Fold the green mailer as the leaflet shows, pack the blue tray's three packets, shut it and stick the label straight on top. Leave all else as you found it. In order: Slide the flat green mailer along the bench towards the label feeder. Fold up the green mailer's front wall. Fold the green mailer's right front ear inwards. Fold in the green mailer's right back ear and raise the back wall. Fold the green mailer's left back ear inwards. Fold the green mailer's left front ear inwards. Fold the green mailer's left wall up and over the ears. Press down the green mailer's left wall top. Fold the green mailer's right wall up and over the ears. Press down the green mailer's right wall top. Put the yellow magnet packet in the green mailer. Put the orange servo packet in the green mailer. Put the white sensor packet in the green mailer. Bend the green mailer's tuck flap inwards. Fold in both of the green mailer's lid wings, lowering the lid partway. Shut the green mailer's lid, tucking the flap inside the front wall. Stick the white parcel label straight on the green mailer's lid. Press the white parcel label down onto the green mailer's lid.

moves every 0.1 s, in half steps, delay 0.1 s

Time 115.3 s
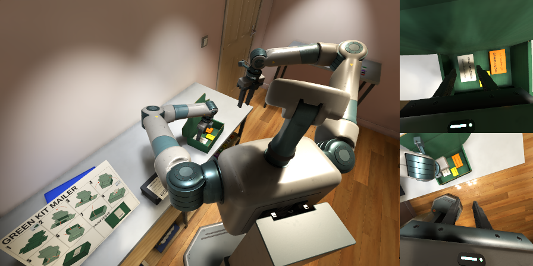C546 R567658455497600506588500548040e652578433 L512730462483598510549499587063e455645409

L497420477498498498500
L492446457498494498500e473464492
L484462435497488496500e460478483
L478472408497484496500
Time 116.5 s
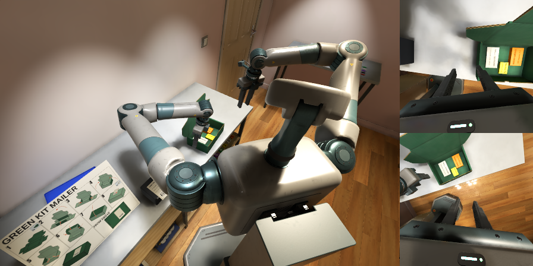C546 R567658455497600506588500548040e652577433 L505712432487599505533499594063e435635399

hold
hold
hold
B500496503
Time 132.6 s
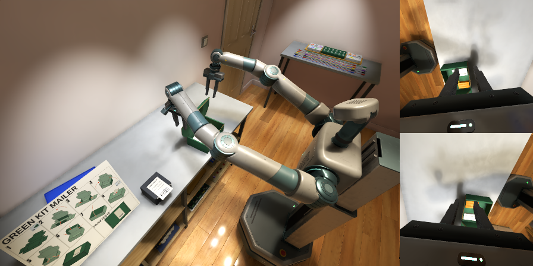C546 R527691520493599487587500451044e613640506 L483691443508599513413500549044e534649373

R504500497 L506500499
hold
hold
hold
R503516494 L506516503
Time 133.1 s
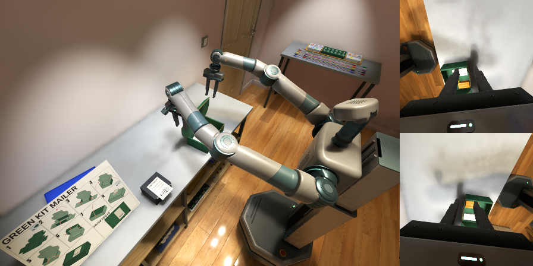C546 R527691519493599487587500451044e613640506 L484691443508599513413500549044e534649373

R499532490500500498497 L507534507498500500497
R498548488501500496500 L509548511496500499500
R498548488501500494495 L508548513
R499534490 L507534509496500499500
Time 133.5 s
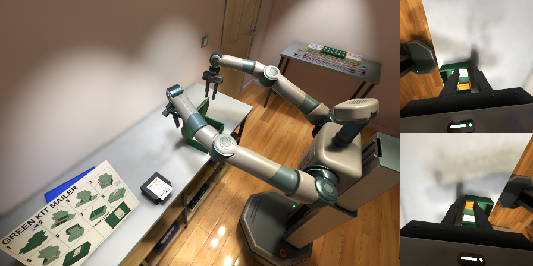C546 R526697518494599487587498451036e613643507 L484697445508599512413501549042e533652374

L508518503498500500495
R504504497
R504500497500500502495 L504498497500500500495
hold
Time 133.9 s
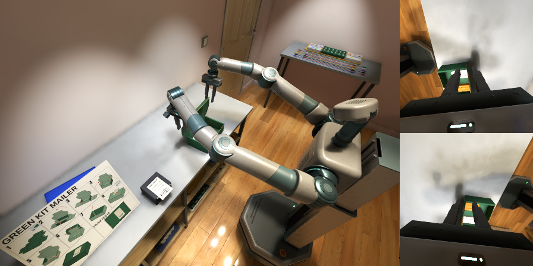C546 R526700518496599487587498451031e612644506 L485700445509599511413502549032e533653375

R504498499500500500495 L502498498500500500495
R504498499
R504498499500500500495 L504498497500500500495
L504498497
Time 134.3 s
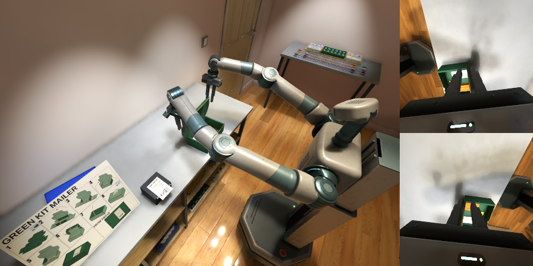C546 R526700518495599487587498451021e612644506 L485700445509599511413502549022e534653375

R504498499500500500497 L504498497500500500496
hold
R504498497500504500495 L504498497500496500495
R513498490502524500500e518486514 L515498494500476500500
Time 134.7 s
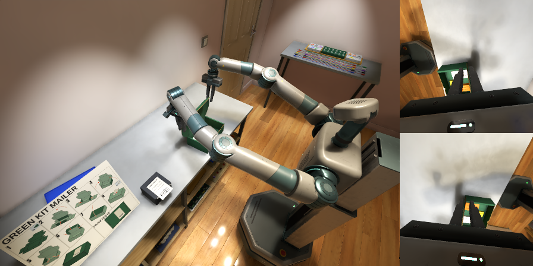C546 R526700518495599487587497451013e612645506 L485700445509599511413502549013e534653375

R522498483502546500496e542472532 L526498489500454502496
R529496476502564502500 L536498487502438502500
R532498470500570502497 L540498487502430502497
R528498467500572502500 L541498491502428502500
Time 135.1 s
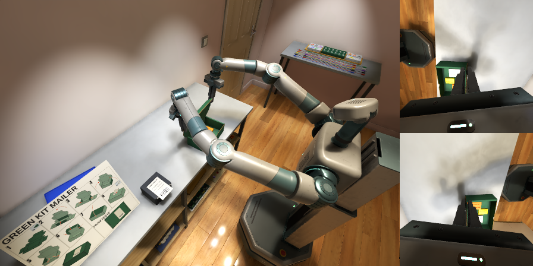C546 R529700515492599490572499431003e618640511 L488700444505599512404501527003e531653368

R526500467502574502497 L541498495502426502497e491492459
R523498465502574502500 L540498499502426502500
R521500464501574504500 L542500501504426503500
R517500462501574504500 L542500503504426503500
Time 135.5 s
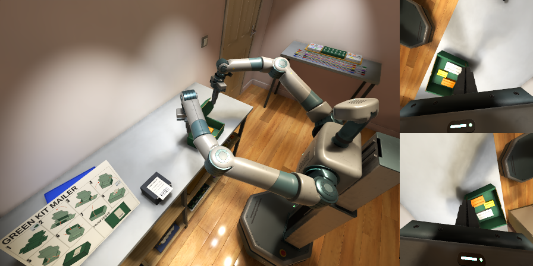C546 R532700510487599495538500408002e627633516 L494700443498599514401500485002e529652358

R513500461501574506500e512460483 L541500507505426505500
R509502459501574506505e505458474 L539500511505426505505
R507502459499574508500e500458470 L538502515505428505500
R505502460499572508500 L536502517508428503500
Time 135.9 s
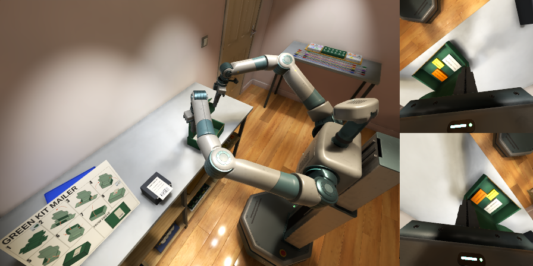C546 R534700504483598503497502400002e631626514 L501700445489598514416498446002e529651354

R503504460499572510500e489476472 L536504519510428503500
R497504461499572510500e485486476 L533504523511428506500
R499506462500570514500e487486476 L531506522513430508500
R510516467507554527500e511484495 L535516511519446521500
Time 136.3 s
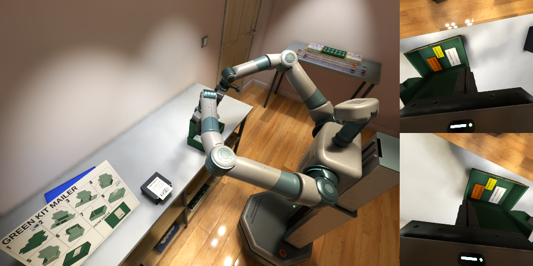C546 R534701497479597512453500412002e630619508 L507701449479597512448499414002e530648357

R526530469517534541500e534484515 L541528495528466536500
R536540472524514550500e545488528 L543538481532486547500
R540544473527506552500e532490518 L541544477532496551500
R537548477528502550500 L535548478532498551500
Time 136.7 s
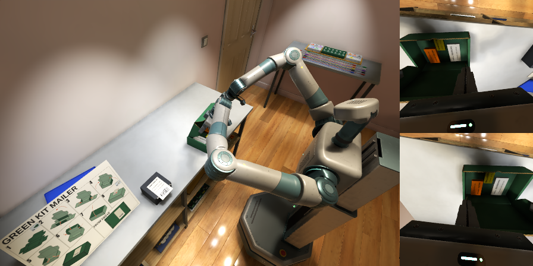C546 R538707493458586527441497419002e637615511 L513707448455587523460504408002e528649348

R533554480526500548500e488528515 L531552482530498548500
R529558482526500548500e469572534 L526556483530498550500
R524560485527500552500e449622548 L524560487531500553500
R520560486529500554500e439656552 L522560489531500553500
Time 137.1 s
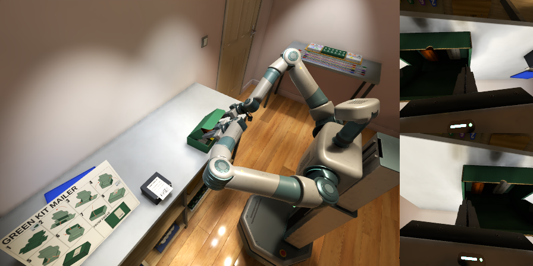C546 R543715490438568538443494418002e636618513 L517715445435568534459507409002e527654345

R515542494525496538500e458636547 L517542494525500538500
R510520499520490519500e484584532
R509504507518488500500e508544529
R509498509517486494518e519528527 L506496499502500502500
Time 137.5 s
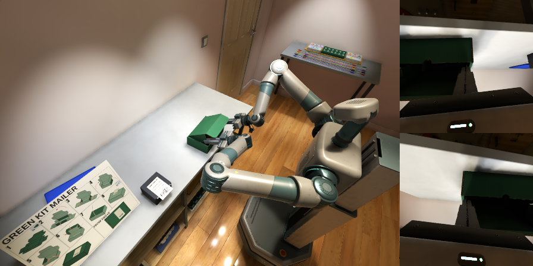C546 R545722489425549544448496415002e629640521 L519722444424549542457510410002e525666348

R507498507513490494500e515524522
Re510518515
hold
R504496499 L500498500
